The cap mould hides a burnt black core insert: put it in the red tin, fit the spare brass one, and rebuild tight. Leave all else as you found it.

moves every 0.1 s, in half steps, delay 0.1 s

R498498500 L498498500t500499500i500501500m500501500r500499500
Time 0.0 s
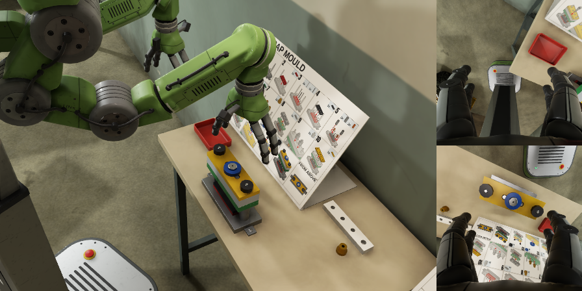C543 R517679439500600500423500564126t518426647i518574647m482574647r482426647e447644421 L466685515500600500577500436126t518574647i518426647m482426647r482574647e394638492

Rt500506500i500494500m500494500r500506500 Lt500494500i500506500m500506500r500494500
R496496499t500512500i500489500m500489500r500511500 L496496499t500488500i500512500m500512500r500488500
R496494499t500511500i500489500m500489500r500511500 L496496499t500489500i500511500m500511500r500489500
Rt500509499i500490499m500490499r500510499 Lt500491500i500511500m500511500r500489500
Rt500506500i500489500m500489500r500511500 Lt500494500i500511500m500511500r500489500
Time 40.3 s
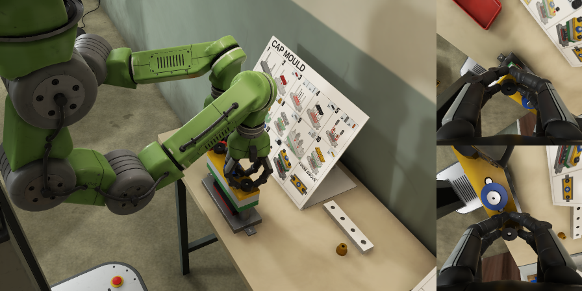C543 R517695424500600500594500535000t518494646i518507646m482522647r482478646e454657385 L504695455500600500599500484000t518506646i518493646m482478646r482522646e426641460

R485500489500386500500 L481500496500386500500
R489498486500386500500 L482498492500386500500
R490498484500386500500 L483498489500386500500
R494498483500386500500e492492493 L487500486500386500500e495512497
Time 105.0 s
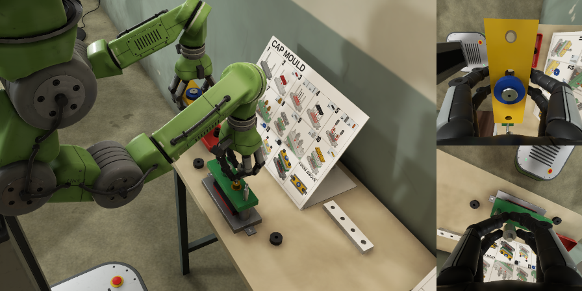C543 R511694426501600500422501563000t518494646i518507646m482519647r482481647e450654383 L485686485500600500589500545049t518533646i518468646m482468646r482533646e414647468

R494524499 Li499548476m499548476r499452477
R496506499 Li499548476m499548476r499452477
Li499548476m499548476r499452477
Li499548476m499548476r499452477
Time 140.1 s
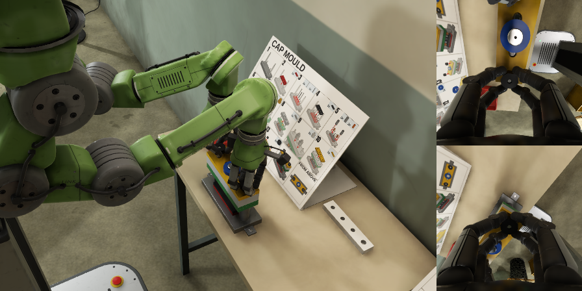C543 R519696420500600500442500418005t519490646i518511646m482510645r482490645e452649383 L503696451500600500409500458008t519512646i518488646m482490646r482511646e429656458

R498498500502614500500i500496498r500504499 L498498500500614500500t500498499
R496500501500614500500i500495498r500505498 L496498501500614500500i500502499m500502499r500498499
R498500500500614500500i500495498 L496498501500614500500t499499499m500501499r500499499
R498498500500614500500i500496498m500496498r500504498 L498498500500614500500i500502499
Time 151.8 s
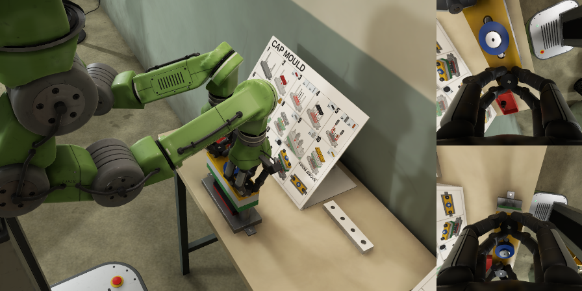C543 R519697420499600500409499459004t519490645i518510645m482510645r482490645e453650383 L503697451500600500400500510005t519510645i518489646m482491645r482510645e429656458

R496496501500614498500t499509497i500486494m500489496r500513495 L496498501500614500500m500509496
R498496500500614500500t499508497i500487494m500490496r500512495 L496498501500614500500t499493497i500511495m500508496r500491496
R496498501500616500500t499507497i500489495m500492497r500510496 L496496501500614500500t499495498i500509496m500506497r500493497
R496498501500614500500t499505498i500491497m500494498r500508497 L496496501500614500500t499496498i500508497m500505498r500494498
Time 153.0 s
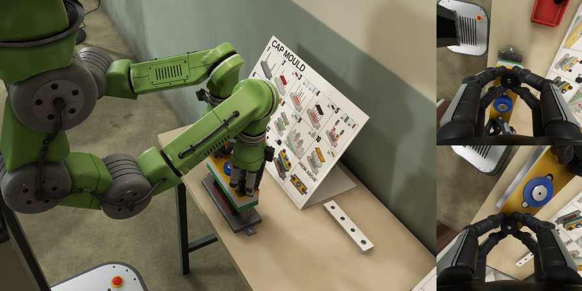C543 R519697420500600500558500582006t518489646i518511646m482512646r482490646e455660385 L503697451500600500591500541007t519511646i518488646m482489645r482511646e427646458

R498498500500614500500i500493497 L496498501500614500500
R498498500500614498500t500503499m500497499r500505498 L496498501500614500500t500498499i500504498m500501499r500498499
R496498501500616498500i500494498 L496498501500616500500i500503499m501500500r500499500
R496498501500614500500r500504498 L498498502500616498500t500499500i500501500
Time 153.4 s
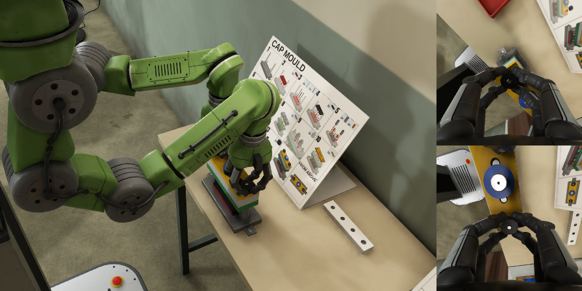C543 R519697420500600500600500508005t519489646i518511646m482512645r482490646e455662385 L503697451500600500590501457007t519511646i518488646m482490645r482511646e426642458

R498498500500606500500t500502500i500496499m500498500r500503499 L498498500500606498500r500498499
R498498500500566500500t500501500i500498500m500499500r500501500 L498498500500564500500t499501500i500500499m500498501r500501500
Rt500499500i500500499m500501500r500499500 Lt499505500i500496500m500494501r500505500
Ri500501500r500499500 Lt499508500i500494500m500492500r500508500
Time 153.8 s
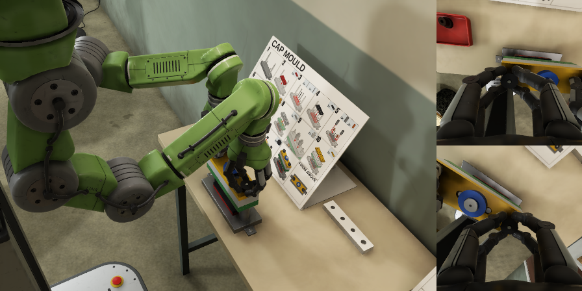C543 R519697420500600500586500449006t519489646i518512647m482512646r482489646e456662385 L503697451500600500549500413009t519512646i518487646m482489646r482512646e426640458

R496500501500490500500t500498500i500502500m500502500r500498500 L498498500500492500500t500507500i500494500m500492500
R496498501500452500500t500497500i500503500m500503500r500497500 L496498501500452500500i500496500r500505500
R498498500500410500500t500493500i500506500m500507500r500493500 L496500501500410500500m500498500
R498498500500390500500i500506499m500508500r500493500 L498500500500390500500r500501500
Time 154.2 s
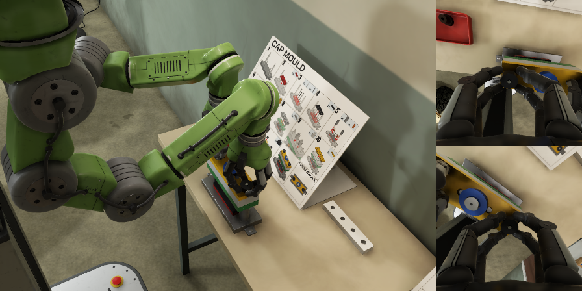C543 R518697420499600500596501472013t519486646i518515647m482515646r482486646e455661385 L503697451500600500569500427022t519519646i518481646m482480646r482519646e426642458

R498498500500386500500t499496500i500505500r500495500 L498498500500386500500
R498500500500386500500i500502500m500501500 L498498500500386500500
R498500500502386500500 L498500500500386500500
R498498498502386500500 L498498500500384500500
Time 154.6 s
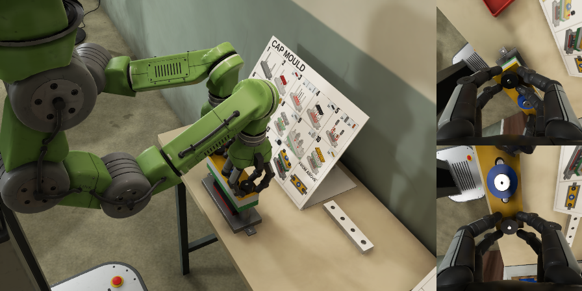C543 R518697420499600500584501555022t518481646i518520646m482521646r482481646e454657384 L503697451500600500600500505023t519520646i518480646m482480646r482520646e427646458

R498498498500386500500 L498498500500386500500
R498498500500386498500e500492500 L496500501502388500500e502512500
R496498501500386498500m500500501 L498500500500386500500
R496498501500386500500 L498498500500384500500
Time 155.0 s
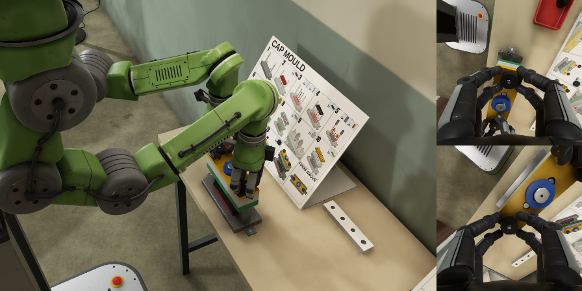C543 R519697420500600500511500599023t518481646i518520646m482520646r482481646e453655384 L503697451500600500560500580023t519520646i518480646m482480646r482520646e427650458

R498498500500386500500 L498498500500386500500
R498498500500386500500 L498500498500386500500
R498500500500386500500 L498498498500386500500
R498498500500386500500 L496498501500386500500
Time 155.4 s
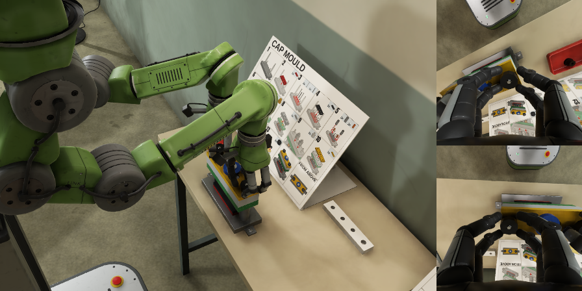C543 R518697420500600500431499573023t518481646i518520646m482520647r482481646e453650383 L503697451500600500477500597023t519520646i518480646m482480646r482520646e428654458

R498498498500386498500 L498498500500386500500
R498498498500386498500e498490498 L498500500500386500500
R496498501500386500500e500498500 L498498500500386500500e502510502
R498498500500386500500e502504502 L498498500500386500500e502498500
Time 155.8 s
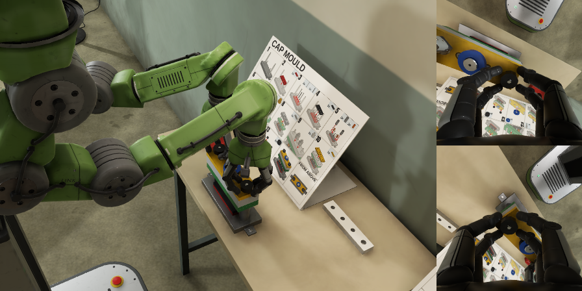C543 R519697420500600500400500494023t518481646i518520646m482520647r482481646e452648383 L503697451500600500411500545023t519520646i518480646m482480646r482520646e429657458

R498498500500386500500t500502500i500498500m500497500r500502500 L498498500500386500500t500498500i500502500m500502500r500498500
R498500500500386500500t500504500i500496500m500495500r500504500e500498500 L496500501500386500500t500495500i500504500m500504500r500496500e502506500
R496498501500392500500t500504500i500496500m500495499e500508500 L498498500500394498500i500504500e500498500
R498498500500434498500t500504500i500496500m500495499r500504500 L496500501500434498500t500495500i500504500m500504500r500496500
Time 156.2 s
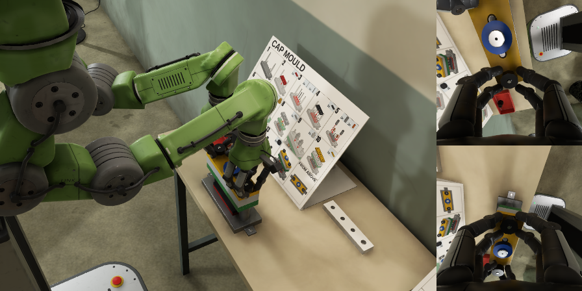C543 R519697420500600500439500421017t518484646i518517646m482517647r482483646e452648383 L503697451500600500408500462017t519516646i518483646m482483646r482518646e429657458

Rt500504500i500496500m500496500r500504500 Li500504500m500504500r500496500
R498498500500498500500t500502499i500497499m500497499r500503499 L498498500500498500500t500499500i500501500m500501500r500499500
Rt500508497i500487495m500487495r500512495 Lt500493497i500510496m500509496r500491496
Rt500512494i500483491m500483491r500517492 Lt500491496i500514494m500512495r500487495
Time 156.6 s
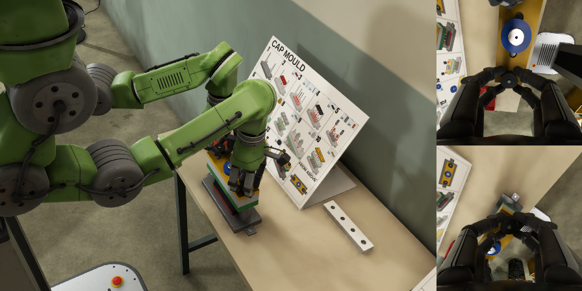C543 R519697420500600500456500410011t518487646i518514646m482513646r482487646e452648383 L503697451500600500417500445012t519514647i518485647m482486646r482514646e429657458

Rt500512494i500483492m500483492r500516492 Li500512495m500510496r500490496
Rt500509495i500487494m500486493r500513494 Lt500492496i500511495m500510496r500490496
Rt500510496i500486495m500486494r500513495 Lt500491496i500512494m500511495r500489495
R498494500m500485494 Li500513494m500512495r500488495
Ri500486494r500514494 L496494501t499491496i500514494r500488495
Rr500514494 Li500513495
Rt499508497i500487494m500486494r500513495 Lt499491496i500514494m500513494r500488495
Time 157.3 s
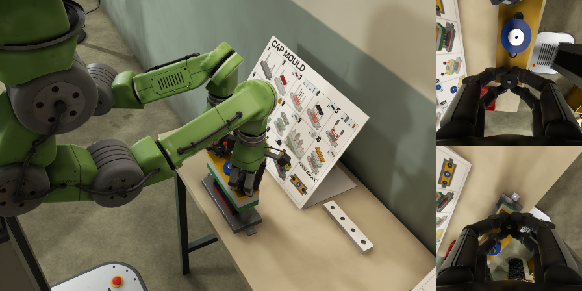C543 R519697420500600500455500410003t519491645i518510645m482510645r482490645e452648383 L503697451500600500416500445005t519510645i518489645m482490644r482509644e429657458

Lt499490496i500516493m500515494r500487494
Rr500513494 Lt499489495i500517492m500516493r500485493
R498496500500526500500t499507497i500489495m500488495r500511495 L498496500500524500500t499488495i500518492
R498496500500572500500t499505498i500491497m500490496r500509497 L498496500500570500500t499489495i500516493m500515493r500487494
R498496500500602498500t499504498i500493497m500492496r500507497 L496494501500604500500t499493497i500512495m500510496r500490496
R498496500500612498500i500494498m500493497r500506498 L496496501500614500500
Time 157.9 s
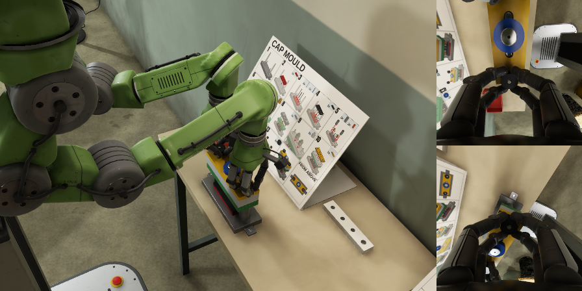C543 R519697420500600500427500432004t519490646i518510646m482510646r482490645e453651383 L503697451500600500403500477003t519509645i518490645m482491645r482510645e429656458

R498496500500614500500t500503499i500495498m500494498r500505498 L498496500500614500500i500511495m500509496r500491496
R498496500500614500500r500504498 L496496501500614500500t499494498i500510496m500508497r500492497
R498496500500616500500i500495498 L496496501500614500500t499495498i500509497m500507497r500493498
R496496501500616500500t499502499i501496498m501494497r501503498e505512503 L497496503500614500500i500508497m500506497r500495498
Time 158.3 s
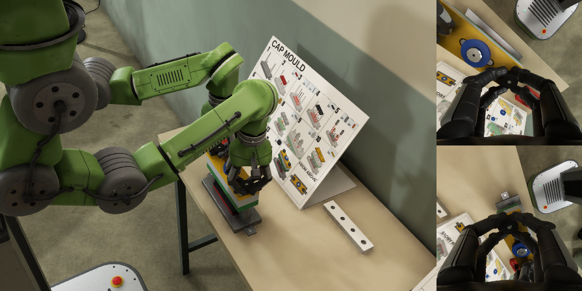C543 R519697420500600500401500512006t519489646i518511646m482511646r482490646e454656384 L503697451500600500420500560005t519510646i518489646m482490645r482510645e428652458

R496498501500614500500m501495498r501502499e502500502 L496496501498614500500t499496498i500507497m500505497r500496498e498488500
R498498500500614500500i501497499 L496496501500614500500t499498499i500505498m500504498r500497499
R498496500500614500500i501496499m501494498r501504499 L496496501500616500500i500504498m500503499r500498499
R498496500500616500500t500504498i501494498m501493497r501505498 L496496501500616500500i500505498
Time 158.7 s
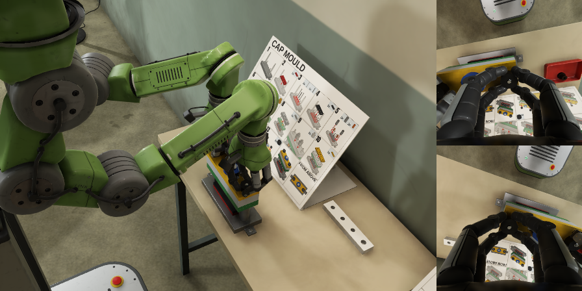C543 R519697420500600500445500584007t518489646i518511646m482511646r482489645e454658384 L503697451500600500494500600006t519510646i518488646m482489645r482511645e427649458

R498496500500614500500m501492497 L497498503500614500500
R498496500500614500500i501495498m501493497r501505498 L496496501500614500500r500497499
R498496500500616500500t499505499i501494498m501492497r501505498 L496496501500614500500r500496499
R498496500500616500500i501495498m501493497r501505498 L497498503500616500500
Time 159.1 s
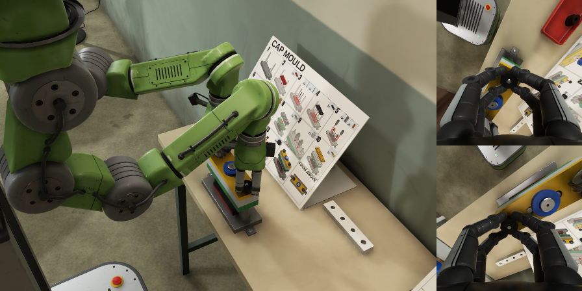C543 R519697420500600500529500596006t519489646i518511646m482511646r482490645e456662385 L503697451500600500573500568006t519510646i518488646m482490645r482512646e427646458

R496496501500614500500t499506498i501495498m501492497r501505498 L497496503500614500500
R496496501500614500500t500505498i501497499m501494498r501504499 L497496503500614500500m500502499r500496498
R496498501500614500500t500504498i501499499m501495498r501501499 L497496503500616498500t499499500i500504499m500501500
R496498501500616500500t500503498i501501500m501496498r501499500 L497496503500616498500t499501500i500504499m500499500r500497499
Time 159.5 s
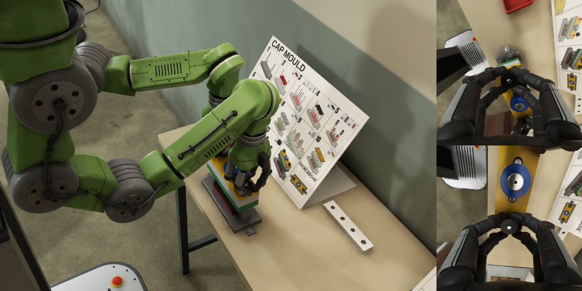C543 R519697420500600500591500540006t518488647i518509646m482511646r482491645e456662385 L503697451499600500599501489004t520508645i518488646m482492645r482512646e426642458

R496496501500616500500t500503499i501502501m501497499r501497501 L498496502500616500500i500503499m500497501r500498500
R497496503500618500500i500498499m500497499r500501500 L501496504500618500500t498503501i500503499m500494501r500499500
R498498500500590500500t500502499i500500499m500497499r500499500 L501494504500590498500t498506502i500502499m500491502r500501500
R498498500500544500500t500497499i500506500m500502499r500493501 L501494504500544498500t498509502i500499499m500486503r500505500
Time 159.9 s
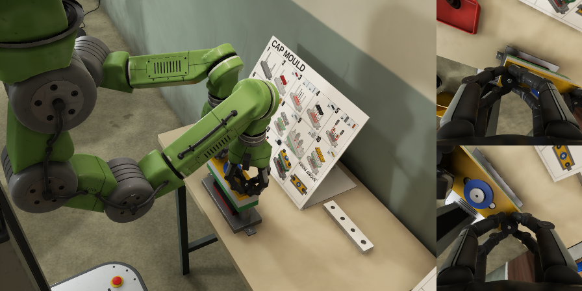C543 R519697419500600500591500459008t519487647i518511646m482512646r482492645e456662385 L502697451499600500558501418006t521507644i518485647m482496643r482512646e426639458

Rt500493500i500510501m500510501r500486502 Lt498514502i500493499m500483503r500509500
Rt500491500i500512501m500512501r500486502 Lt498516503i500492500m500481504r500510501
Ri500510501m500510501r500489501 Lt498512501i500493500m500481503
Ri500504500m500505500r500495500 L497500503500498500500t499505500m500491501
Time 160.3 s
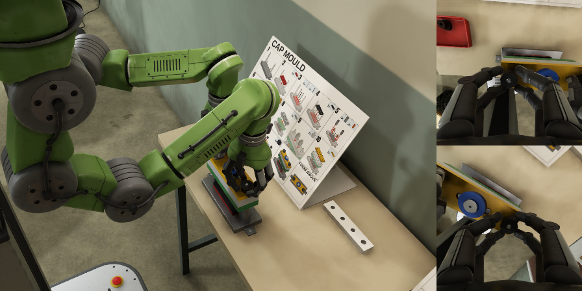C543 R519697420500600500586500449026t519479647i518521646m482520647r482480647e456662385 L503696451500600500548500412025t519521647i518479646m482481646r482521646e426638459

Rr500499500 L496500501t499501500m500498500
Lm500501500
hold
Li500501500
hold
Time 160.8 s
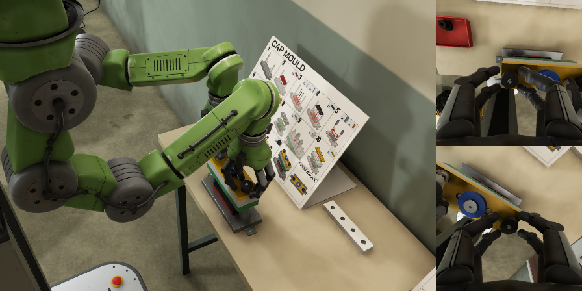C543 R519697420500600500586500449030t519477647i518523646m482523646r482477647e456662385 L503697451500600500549500413030t518523647i518477646m482477646r482523647e426639459

R498502500 L498500500
hold
L498500498
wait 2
R498480498 L498480500
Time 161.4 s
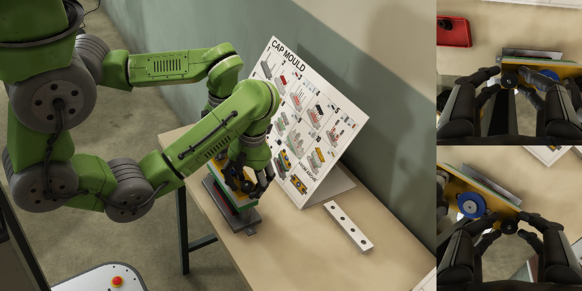C543 R519697420500600500586500449030t519477647i518523646m482523646r482477647e456662385 L503697451500600500549500413029t518523647i518477646m482477646r482523647e426639458

R497460497 L497460503
R502444483 L487444515
R511438465e502468498 L474438532e488502511
R518448441 L462448553
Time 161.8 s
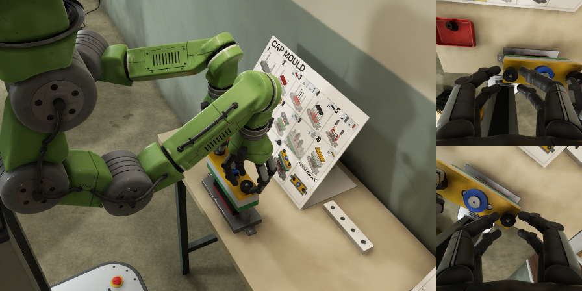C543 R520688417500600501586500449030t519477647i518523646m482523646r482477647e455652384 L501688453500600500549500413029t518523647i518477646m482477646r482523647e424637460

R523464427 L455468565e472518520
R522476434 L458480560e475520518
R518486449e505490495 L467486546e482508512
R508492472e503498497 L483492524e491498506
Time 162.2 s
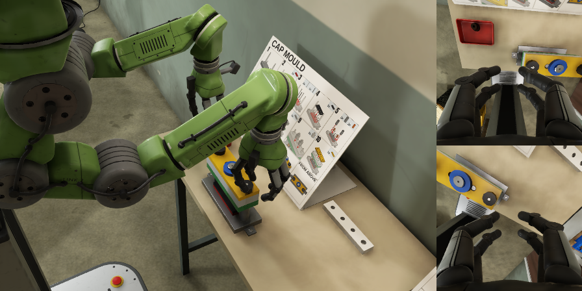C543 R525681403500600501586501449030t519477647i518523646m482523646r482477647e456646381 L493681466501600500549499413029t518523647i518477646m482477646r482523647e418640463

Re502500500 L493498508e500498502
hold
hold
hold
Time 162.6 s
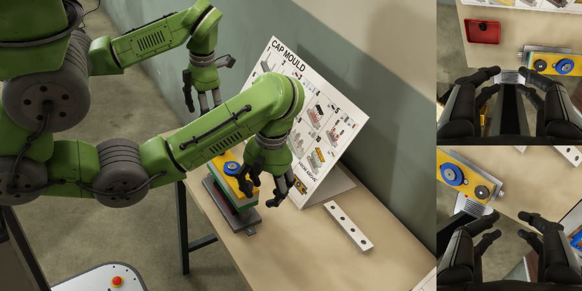C543 R525681401500600500586500449030t519477647i518523646m482523646r482477647e456646381 L492680468500600500549500413029t518523647i518477646m482477646r482523647e417639463

hold
hold
hold
hold
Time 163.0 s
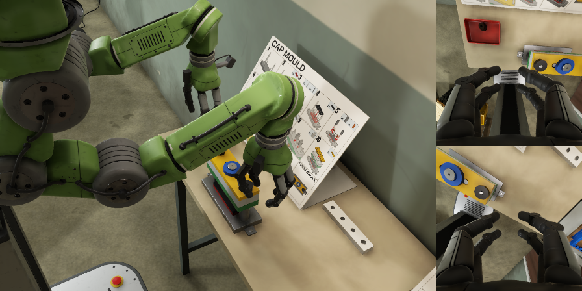C543 R525681401500600500586500449030t519477647i518523646m482523646r482477647e456646381 L492680468500600500549500413029t518523647i518477646m482477646r482523647e418639463

hold
hold
hold
hold
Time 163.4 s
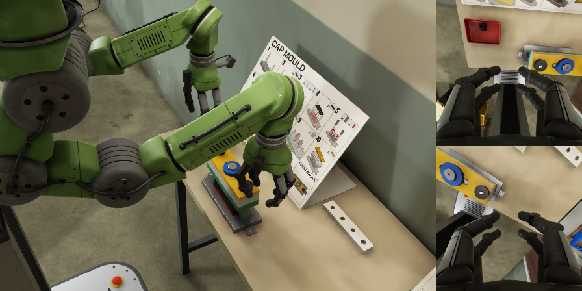C543 R525681401500600500586500449030t519477647i518523646m482523646r482477647e456646381 L492680468500600500549500413029t518523647i518477646m482477646r482523647e418639463

done
